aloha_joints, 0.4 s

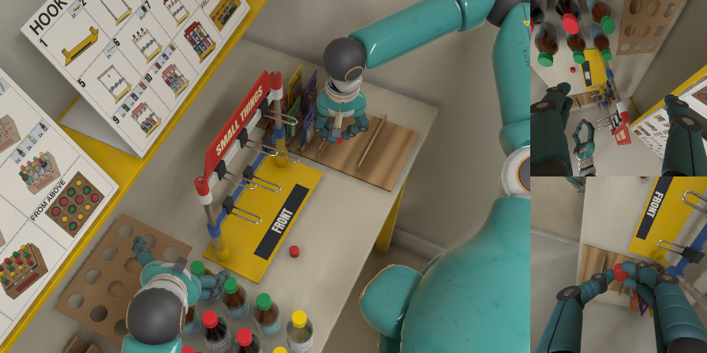R joints 93 88 -77 121 99 -87 33, 382 -312 218, 2 -7 -100, 94 35 0, 8, tips 0 -13 145, 12 12 146, -12 13 146. L joints 88 72 -60 116 -84 57 67, 481 94 303, 36 -54 -76, 93 12 35, 126, tips 0 75 145, 12 -74 147, -12 -74 147. Torso joints 482. Base. Camera 118 352 1208, 30 -44 -85, -88 -48 -6
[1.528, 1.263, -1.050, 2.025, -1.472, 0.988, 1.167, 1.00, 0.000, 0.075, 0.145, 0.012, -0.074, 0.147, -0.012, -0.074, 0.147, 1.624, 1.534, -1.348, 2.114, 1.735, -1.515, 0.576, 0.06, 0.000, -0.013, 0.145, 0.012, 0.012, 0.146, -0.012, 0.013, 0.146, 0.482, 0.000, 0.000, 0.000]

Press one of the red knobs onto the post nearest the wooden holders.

[1.531, 1.264, -1.049, 2.026, -1.472, 0.990, 1.168, 1.00, 0.000, 0.075, 0.145, 0.012, -0.074, 0.147, -0.012, -0.074, 0.147, 1.752, 1.550, -1.315, 1.814, 1.886, -1.673, 0.452, 0.00, 0.000, 0.010, 0.133, 0.012, -0.006, 0.137, -0.012, -0.005, 0.138, 0.481, 0.000, 0.000, 0.000]
